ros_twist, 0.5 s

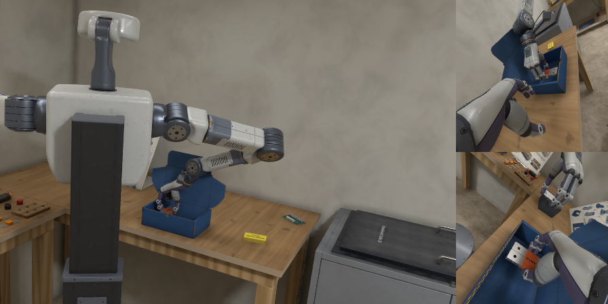R 349 -251 908, 0 0 -100, 56 83 0, 36, tips 15 20 124, 24 71 125, 6 71 125, -10 43 56, -22 42 50. L 411 -74 978, 1 -21 -98, -1 98 -21, 70, tips 15 -5 125, 24 -89 125, 6 -89 125, -10 -40 66, -21 -39 60. Base. Camera -1389 -64 1630, 94 -22 -26, -20 -97 10

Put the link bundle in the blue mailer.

right_twist: {linear: {x: 0.001, y: -0.003, z: -0.071}, angular: {x: 0.00, y: 0.00, z: 0.00}}
right_gripper: {position: 0.022}
right_thumb: {thumb_x: -0.004, thumb_y: -0.039, thumb_z: 0.013}
right_index: {index_x: 0.002, index_y: 0.021, index_z: 0.006}
right_middle: {middle_x: 0.000, middle_y: 0.018, middle_z: 0.006}
right_ring: {ring_x: 0.000, ring_y: 0.000, ring_z: 0.000}
right_little: {little_x: 0.000, little_y: 0.000, little_z: 0.000}
left_twist: {linear: {x: 0.000, y: 0.000, z: 0.000}, angular: {x: 0.00, y: 0.00, z: 0.00}}
left_gripper: {position: 0.070}
left_thumb: {thumb_x: 0.000, thumb_y: 0.000, thumb_z: 0.000}
left_index: {index_x: 0.000, index_y: 0.000, index_z: 0.000}
left_middle: {middle_x: 0.000, middle_y: 0.000, middle_z: 0.000}
left_ring: {ring_x: 0.000, ring_y: 0.000, ring_z: 0.000}
left_little: {little_x: 0.000, little_y: 0.000, little_z: 0.000}
cmd_vel: {linear: {x: 0.000, y: 0.000}, angular: {z: 0.000}}
